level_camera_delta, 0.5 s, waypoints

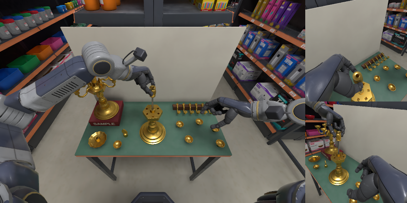R 212 385 270, -53 85 -6, -39 -18 90, 32, tips 15 14 125, 15 79 125, 6 43 75, -10 40 66, -21 39 60. L -2 331 374, 46 88 -13, -26 0 -96, 12, tips 15 -28 124, 15 -65 125, 7 -45 62, -10 -43 56, -22 -42 51. Base. Head 0 47. Camera 675, 0 73 68, 100 0 0

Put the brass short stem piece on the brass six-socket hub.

R500500500500500500501t500500500i500500500m500500500r500500501l500500500 L500553500500500500488t503472489i505527488m500500500r500500500l501500500 B499500500
